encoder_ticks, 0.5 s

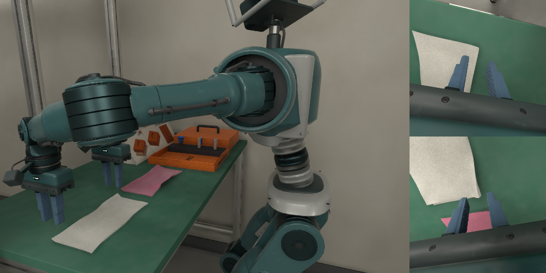R joints 79 -21 -90 43 80 -85 -24, 472 164 58, -1 1 -100, 100 -3 -1, 30. L joints 86 63 -99 89 -92 77 -64, 477 379 58, -1 0 -100, 100 -2 -1, 30. Torso joints 396. Base. Camera -37 785 389, 31 -92 -24, -95 -32 0
2942,1808,1028,2535,2961,1084,1775,30,3022,2760,920,3064,1005,2927,1317,30,396,0,0,2048

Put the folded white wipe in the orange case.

2970,1824,1018,2582,2991,1074,1805,30,3040,2780,927,3095,1009,2953,1325,30,396,0,0,2048
